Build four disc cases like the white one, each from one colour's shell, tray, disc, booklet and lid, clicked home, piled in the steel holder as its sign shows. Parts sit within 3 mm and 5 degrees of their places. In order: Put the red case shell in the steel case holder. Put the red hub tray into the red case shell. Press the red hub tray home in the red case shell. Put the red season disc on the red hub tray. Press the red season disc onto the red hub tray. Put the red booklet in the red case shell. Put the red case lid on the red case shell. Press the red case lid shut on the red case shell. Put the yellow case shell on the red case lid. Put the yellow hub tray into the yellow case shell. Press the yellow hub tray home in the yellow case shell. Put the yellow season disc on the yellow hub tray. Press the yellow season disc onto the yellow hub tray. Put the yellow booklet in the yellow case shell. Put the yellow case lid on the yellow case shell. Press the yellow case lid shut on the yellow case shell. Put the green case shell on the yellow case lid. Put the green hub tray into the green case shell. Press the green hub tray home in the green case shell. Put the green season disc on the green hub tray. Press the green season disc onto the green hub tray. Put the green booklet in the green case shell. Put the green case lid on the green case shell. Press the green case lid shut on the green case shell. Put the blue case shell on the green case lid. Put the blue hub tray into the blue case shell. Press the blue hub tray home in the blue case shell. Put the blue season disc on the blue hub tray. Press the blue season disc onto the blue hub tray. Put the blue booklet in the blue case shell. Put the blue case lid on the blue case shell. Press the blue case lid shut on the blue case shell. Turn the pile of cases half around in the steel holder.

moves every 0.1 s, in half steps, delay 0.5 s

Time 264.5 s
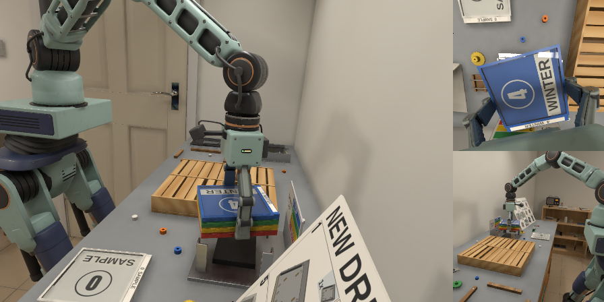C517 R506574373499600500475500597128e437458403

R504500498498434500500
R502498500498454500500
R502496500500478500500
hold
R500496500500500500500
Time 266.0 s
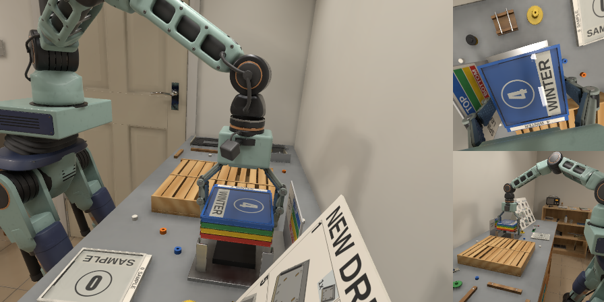C517 R508575373499600500401499512128e434464396

hold
hold
hold
hold
R500504500
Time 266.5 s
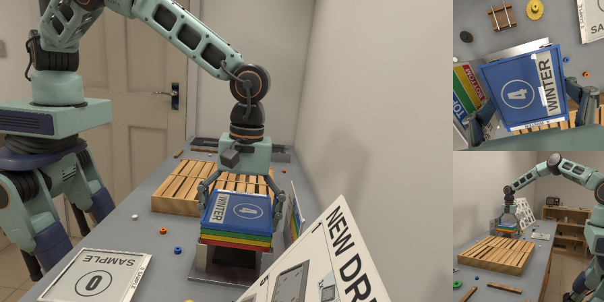C517 R508579374499600501401499512128e435466396

R500514498
R500524498
R500528500
R498528502
R500526502
R500520500
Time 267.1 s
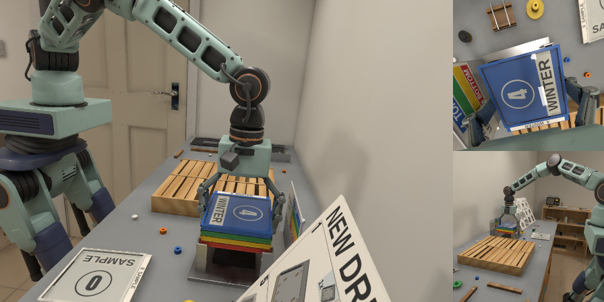C517 R508580374499600501401499512128e435467396

R500512500
R500502500
hold
hold
R500500500500500500510
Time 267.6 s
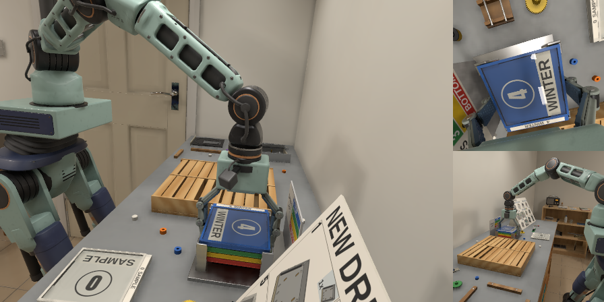C517 R508588374499600501401499512128e437472395

hold
hold
hold
R498498500
R498480500
R500458500
